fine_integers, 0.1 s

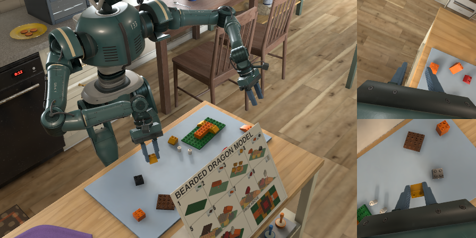R 491 -127 80, 42 -10 -90, -20 -98 1, 30. L 517 392 124, 43 14 -89, 33 -94 1, 47. Base. Camera 1428 -638 1088, -65 44 -62, 59 81 -4
49146,-12700,7968,29954,-3026,6844,3033,51742,39175,12372,-29466,-5066,-7078,4733,0,0,0

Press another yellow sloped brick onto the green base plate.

49063,-6906,8415,30329,-1573,6916,0,51747,39184,12363,-29475,-5067,-7082,4733,-2,1,1
